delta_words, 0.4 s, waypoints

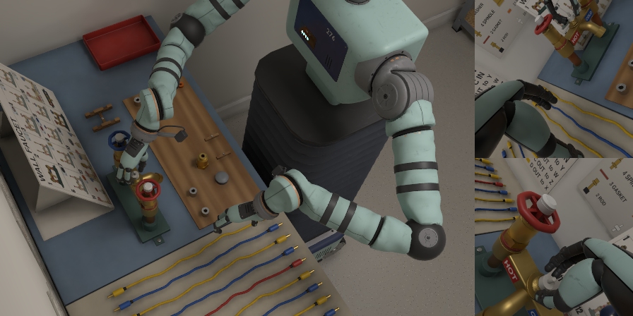R -126 1307 720, 1 100 -1, -63 0 -77, 26, tips 13 20 104, 20 58 105, 5 59 105. L 120 1305 595, 0 100 0, 98 0 18, 71, tips 13 2 105, 20 -81 105, 5 -81 105. Base. Camera 1458, 8 86 51, 100 -9 0

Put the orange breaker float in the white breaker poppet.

R right 6 up 75 away 23 cw 2 open 5t500497500i500503500m500502500 L right 0 tipaway 0 open 1i500500500m500501500 B500500500
